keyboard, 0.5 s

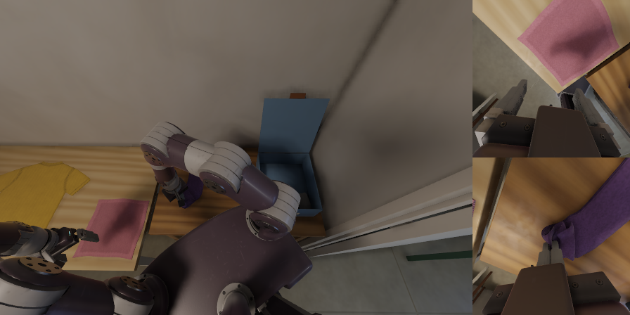R -263 833 295, -1 100 -3, 73 3 69, 6. L -536 690 66, 1 100 1, 80 -1 60, 94. Base. Head -33 58. Camera 871, 0 85 53, 100 0 0

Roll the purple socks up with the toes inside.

R> d21 r23 w31 k15 q18 j11 x2
